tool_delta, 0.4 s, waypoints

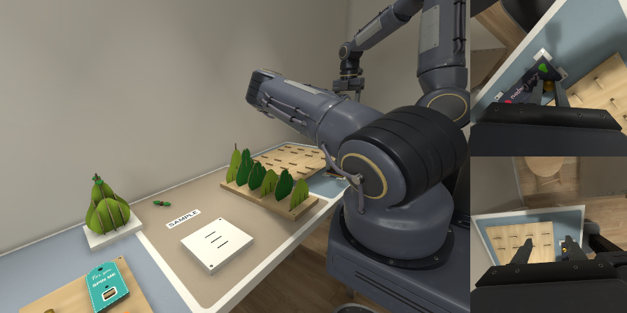R 473 137 937, 0 100 0, 67 0 -74, 67. L 339 317 734, 0 100 0, -99 0 11, 22. Base. Camera 343, -3 32 95, 100 8 0

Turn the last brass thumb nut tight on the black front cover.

R499500500500499500500 L501501501500500504489 B500501500
